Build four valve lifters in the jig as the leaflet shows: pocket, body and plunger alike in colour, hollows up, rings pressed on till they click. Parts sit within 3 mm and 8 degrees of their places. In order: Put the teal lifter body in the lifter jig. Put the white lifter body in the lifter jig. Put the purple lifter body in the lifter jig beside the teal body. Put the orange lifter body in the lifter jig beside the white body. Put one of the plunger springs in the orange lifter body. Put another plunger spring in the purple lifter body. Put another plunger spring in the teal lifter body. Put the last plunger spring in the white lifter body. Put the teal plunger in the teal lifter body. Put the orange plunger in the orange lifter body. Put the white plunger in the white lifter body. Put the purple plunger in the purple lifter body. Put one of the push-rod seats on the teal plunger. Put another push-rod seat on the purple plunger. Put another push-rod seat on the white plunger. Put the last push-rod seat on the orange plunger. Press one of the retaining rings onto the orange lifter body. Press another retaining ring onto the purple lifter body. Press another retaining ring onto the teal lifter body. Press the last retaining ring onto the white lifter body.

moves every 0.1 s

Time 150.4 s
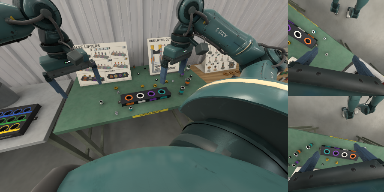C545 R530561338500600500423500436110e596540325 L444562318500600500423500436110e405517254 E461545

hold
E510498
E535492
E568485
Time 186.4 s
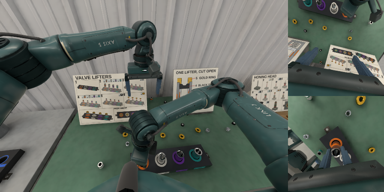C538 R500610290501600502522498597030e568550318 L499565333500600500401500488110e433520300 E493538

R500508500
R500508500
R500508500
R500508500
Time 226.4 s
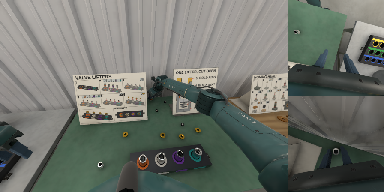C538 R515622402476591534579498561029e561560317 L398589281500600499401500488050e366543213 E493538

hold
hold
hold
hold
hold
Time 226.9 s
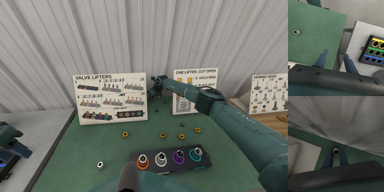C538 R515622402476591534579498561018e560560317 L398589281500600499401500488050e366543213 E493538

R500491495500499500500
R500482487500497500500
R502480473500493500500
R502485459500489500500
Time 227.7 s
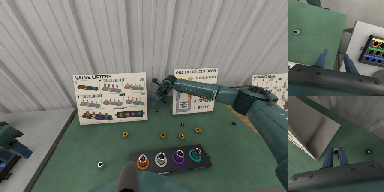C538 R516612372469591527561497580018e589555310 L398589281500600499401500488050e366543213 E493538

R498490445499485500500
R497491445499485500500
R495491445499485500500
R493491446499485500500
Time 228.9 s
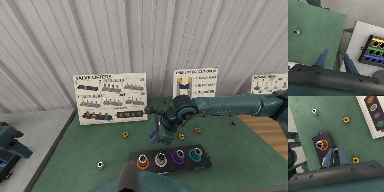C538 R508603303460592501499498600018e605550301 L398589281500600499401500488050e366543213 E493538

R493494454500487500500
R495495465500490501500
R497497480
R499499494499498500500
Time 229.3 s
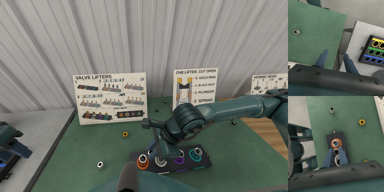C538 R506601290459591497488498599018e603551303 L398589281500600499401500488050e366543213 E493538

hold
R500500501
R499500500
R494500499
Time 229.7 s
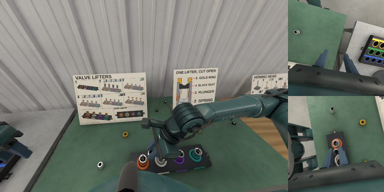C538 R505601290460591496487499599018e602551303 L398589281500600499401500488050e366543213 E493538

R488501499
R486503499
R487504499
R490506498
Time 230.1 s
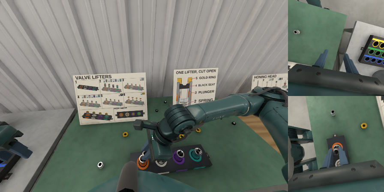C538 R500603290460592496487499599018e596552307 L398589281500600499401500488050e366543213 E493538

R493507499
R496507500
R498506500
R500506500
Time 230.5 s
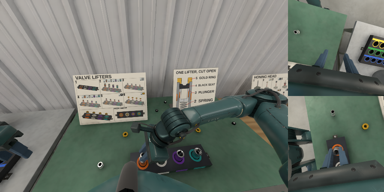C538 R498606290460592496487499599018e594554308 L398589281500600499401500488050e366543213 E493538

R500506500
R500508500
R500509500e500503499
R500509500e500501500
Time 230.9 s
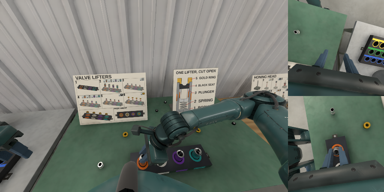C538 R498610290460592496487499599018e594556308 L398589281500600499401500488050e366543213 E493538

R500507500
hold
hold
hold
R500500500500500500515
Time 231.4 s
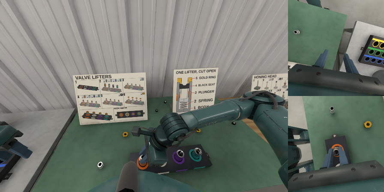C538 R498611290460592496487499599018e594556308 L398589281500600499401500488050e366543213 E493538

R500500500500500500512
hold
hold
R497498500500501499500
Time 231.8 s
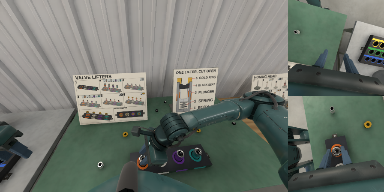C538 R498610290460592496487499599030e594556308 L398589281500600499401500488050e366543213 E493538

R492494500501501498500
R483495499501502495500
R472501499501503492500
R462507499500504490512
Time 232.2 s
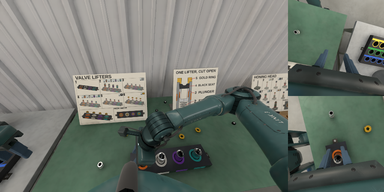C538 R489610289468595499491498600030e581556314 L398589281500600499401500488050e366543213 E493538

R457509498500505489500
R456508498501505488500
R456506498501505488500
R456505498501505488500
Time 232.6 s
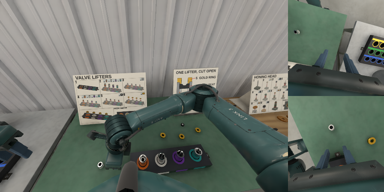C538 R471613289485599502498498600042e551556317 L398589281500600499401500488050e366543213 E493538

R456505498500505488500
R460505498500504489500
R467504498500503491500
R479502499500502494500
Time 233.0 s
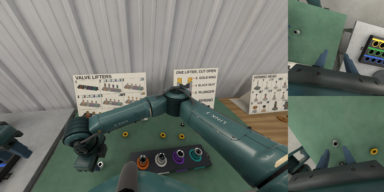C538 R455615288501600502504498600042e527555312 L398589281500600499401500488050e366543213 E493538

R491501500
hold
hold
hold
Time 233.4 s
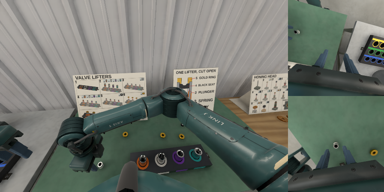C538 R454615288502600502504498600042e524555311 L398589281500600499401500488050e366543213 E493538

R500508500
R500516500501500500494
R501520500
R500517500500500501488
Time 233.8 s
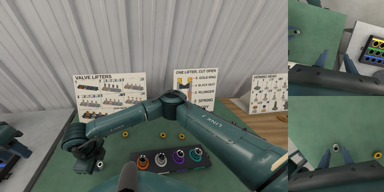C538 R454621288502600503504497600031e524557310 L398589281500600499401500488050e366543213 E493538

R500513500
R500508501
R500504501
hold
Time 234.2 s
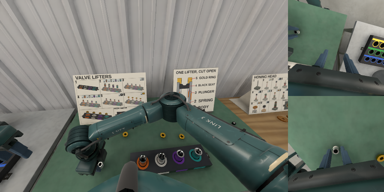C538 R454624288501600503504497600029e524559310 L398589281500600499401500488050e366543213 E493538

hold
R500500500500501500471
hold
hold
hold
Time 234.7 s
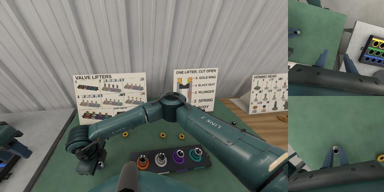C538 R454624288501600503505497600018e524559310 L398589281500600499401500488050e366543213 E493538

hold
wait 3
R505489500
R513478500
R528474502
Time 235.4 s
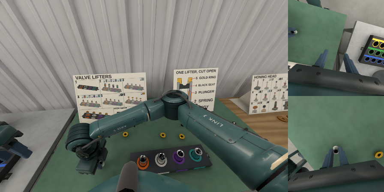C538 R456620288501600503505497600018e526557311 L398589281500600499401500488050e366543213 E493538

R542476503
R550476503
R552475503
R553477503
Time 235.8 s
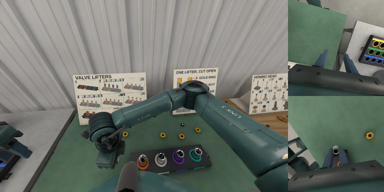C538 R476609289500600503505497600018e544551317 L398589281500600499401500488050e366543213 E493538

R553481503
R555486503
R556491503
R557496503
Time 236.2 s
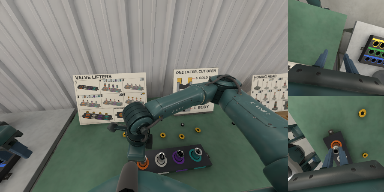C538 R499603291500600503505497600018e568547318 L398589281500600499401500488050e366543213 E493538

R556498503
R548498502
R537497502
R521498501
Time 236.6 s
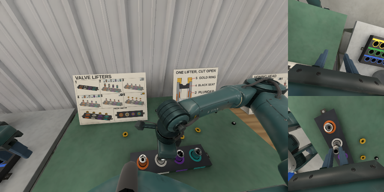C538 R517602291500600502505498600018e591546311 L398589281500600499401500488050e366543213 E493538

hold
hold
hold
R499504501
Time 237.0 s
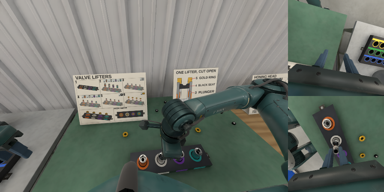C538 R521601292501600502505498600018e593546310 L398589281500600499401500488050e366543213 E493538

R497508501
R497509500e497501502
R498509500e497501501
R499508500
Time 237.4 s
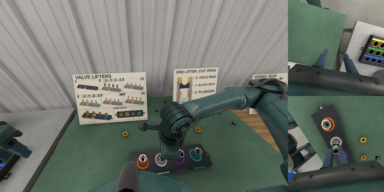C538 R520605292501600502505498600018e592547310 L398589281500600499401500488050e366543213 E493538

R499508500
R500509500
R500510500
R500510500
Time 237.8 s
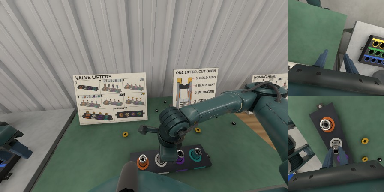C538 R520608292501600502505498600018e591550310 L398589281500600499401500488050e366543213 E493538

R500508500
R500504500500499500500
hold
R500500500
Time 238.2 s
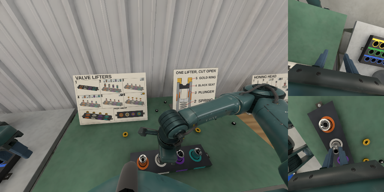C538 R519611292501600502504498600018e591551310 L398589281500600499401500488050e366543213 E493538

hold
R500500500500500500515 L500499500499499500492
R500500500500500500512 L498495501497493500500
R500498500 L495490502495486499500
R500488501 L494488503494483498500
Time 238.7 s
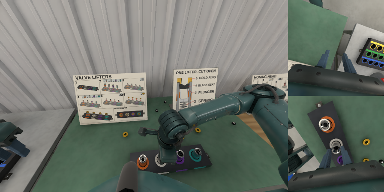C538 R519611292501600502504498600030e591551310 L398588281500600496402500481042e366543216 E493538

R499476503 L494487503493482498500
R498465506 L495488502493482498500
R497460509 L495488502493482497500
R497458510 L495488503494483497500
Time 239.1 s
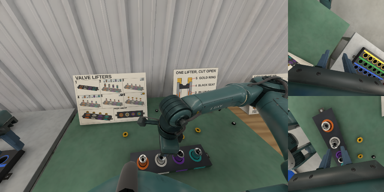C538 R519598294501600502505498600030e591544310 L395582282507599486412500453042e365542220 E493538

R497459510 L495487503494483497500
R497465508 L495487503494483496500
R498474506 L496487503494482495500
R499486503 L496488504495482495500
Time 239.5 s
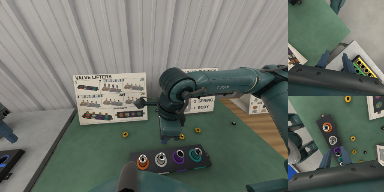C538 R518583297501600502504498600030e591536310 L393576283517597480427499432042e365541223 E493538

L496488504495483495500
R500500500 L496487504496483495500
L496487504496482495500
L496487505496482494500
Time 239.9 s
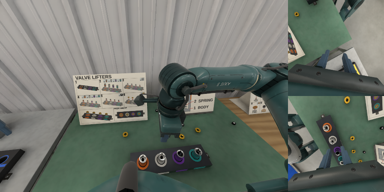C538 R517581298501600501504499600030e590535310 L391571285529594480447499415042e365541224 E493538

L496487505497483494500
L495487505497483494500
L495487505498482493500
L496487505498482493500
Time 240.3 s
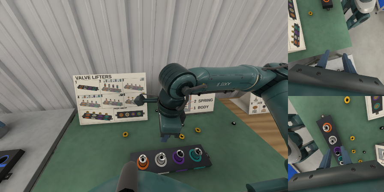C538 R517581298501600501505499600030e590535311 L389566287541590484467499406042e365541224 E493538

L496488505498484494500
L498492504499490496500
hold
hold
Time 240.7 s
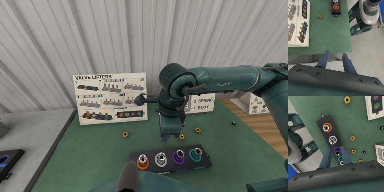C538 R517581298501600501505499600030e590535311 L388562289550586492486499401042e365541223 E493538

hold
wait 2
B499498498
B498495494
B497491488
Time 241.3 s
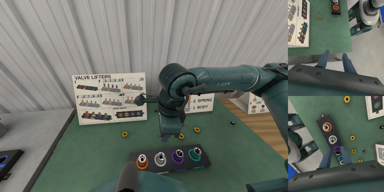C538 R517581298501600501505499600030e591535310 L388562289550586491485499401042e366541223 E493538

B496487483
B495484479
B494480475
B493477471
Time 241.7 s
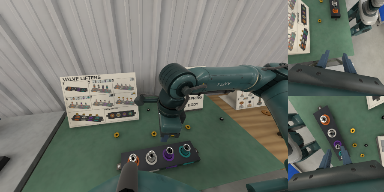C538 R517581298501600501505499600030e591535311 L388562289550586491485499401042e366541223 E493538

B492474466
B491472463
B490469460
B489467457
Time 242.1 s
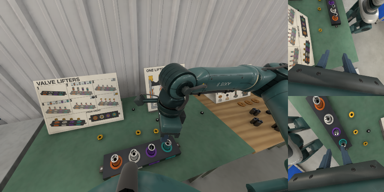C538 R517581297501600501505499600030e591535310 L388562289550586491485499401042e366541223 E493538

B489465454
B488464452
B488462451
B487461450
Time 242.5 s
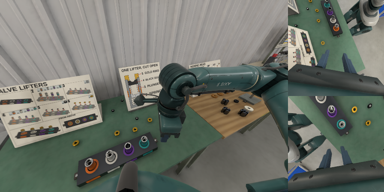C538 R517581297501600501505499600030e591535310 L388562289550586491485498401042e365541223 E493538

B487461449
B487461449
B487461449
B487461450
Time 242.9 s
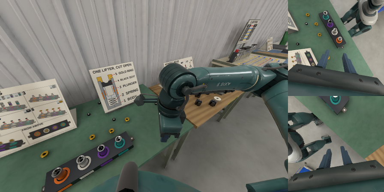C538 R517581297501600501505499600030e591535310 L388562289550586491485498401042e365541223 E493538

B488463451
B488464453
B489466455
B489467458
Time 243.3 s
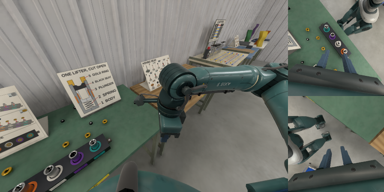C538 R517581297501600501505499600030e590535310 L388562289550586491485498401042e365541223 E493538

B490470460
B491472464
B492475467
B493478472
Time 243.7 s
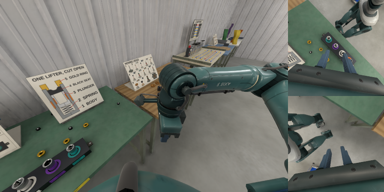C538 R517581297501600501505499600030e590535310 L388562289550586491485498401042e365541223 E493538

B495481476
B496485480
B497488484
B497492489
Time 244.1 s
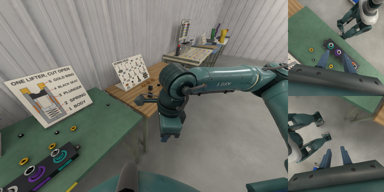C538 R517581297501600501505499600030e590535310 L388562289550586491485498401042e365541223 E493538

hold
hold
hold
hold
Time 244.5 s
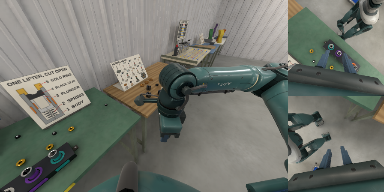C538 R517581298501600501505499600030e591535310 L388562289550586491485499401042e366541223 E493538

hold
hold
R500504500e500504500 L500504500e500504500
R500510500e500510500 L500510500e500510500
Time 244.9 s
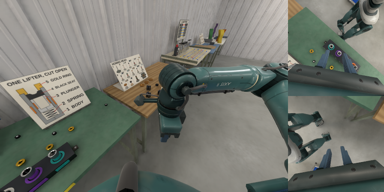C538 R517581298501600502505498600030e590535311 L388562289550586492485499401042e365541223 E493538

R500517500e500517500 L500517500e500517500
R500522500e500522500 L500522500e500521500
R500527500e500525500 L500527500e500523498
R500526500e500524500 L500526500e500522498
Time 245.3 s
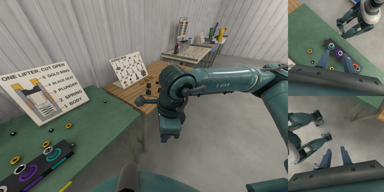C538 R517582298501600501504498600030e590537311 L388563289550586491485499401042e365542223 E493538

R500523500e500522500 L500523500e500521499
R500521500e500521500 L500521500e500521500
R500520500e500521500 L500520500e500521500
R500520500e500520500 L500520500e500521500
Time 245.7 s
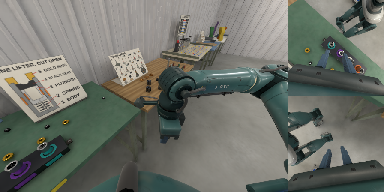C538 R517583298501600501505499600030e591536311 L388564289550586491485499401042e365541222 E493538

R500521500e500521500 L500521500e500521500
R500521500e500521500 L500521500e500521500
R500519500e500520500 L500520500e500521500
R500520500e500520500 L500520500e500521500
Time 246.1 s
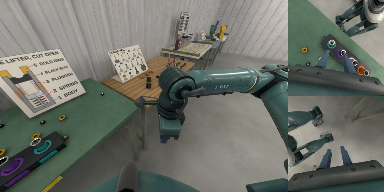C538 R517583298501600501505499600030e591536311 L388564289550586491485499401042e365541222 E493538

R500518500e500519500 L500518500e500521501
R500513500e500516500 L500513500e500519502
R500506500 L500506500
hold
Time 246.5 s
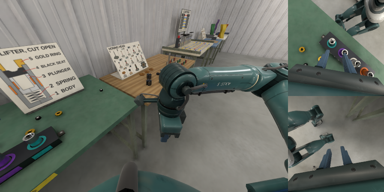C538 R517581297501600501505499600030e591535310 L388562289550586491485498401042e365541223 E493538

hold
hold
hold
E501500
E515498
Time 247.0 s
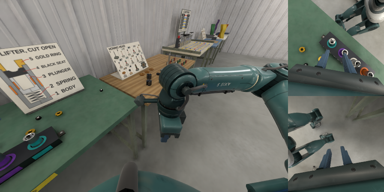C538 R518582297501600501505499600030e591535310 L388562289550586491485499401042e365541223 E493538

E543496
E578492
E608489
E627487
